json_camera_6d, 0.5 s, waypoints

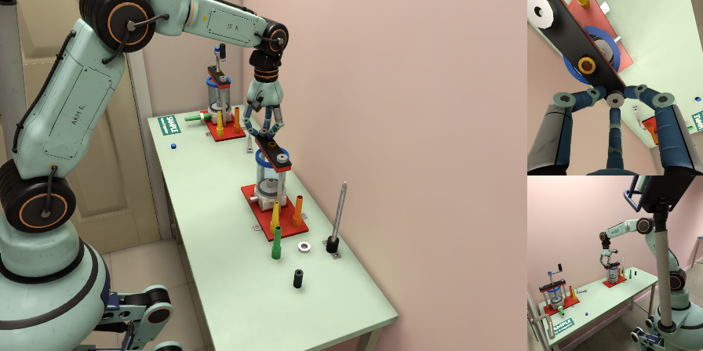R 1 -122 1035, -3 80 60, -71 -44 54, 31, tips 0 -24 146, 21 12 146, -21 12 146. Base. Camera 741, 3 -80 -60
{"arm": {"position": [0.001, -0.122, 1.035], "rotation": [-0.699, 0.413, -0.584, -0.715, -0.439, 0.544], "gripper": 0.031, "thumb": [0.000, -0.024, 0.146], "index": [0.021, 0.012, 0.146], "middle": [-0.021, 0.012, 0.146]}, "base": [0.000, 0.000, 0.000]}

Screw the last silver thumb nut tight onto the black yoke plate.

{"arm": {"position": [0.001, -0.123, 1.035], "rotation": [0.313, 0.581, -0.752, -0.949, 0.166, -0.267], "gripper": 0.031, "thumb": [0.000, -0.024, 0.146], "index": [0.020, 0.011, 0.147], "middle": [-0.021, 0.012, 0.146]}, "base": [0.000, 0.000, 0.000]}
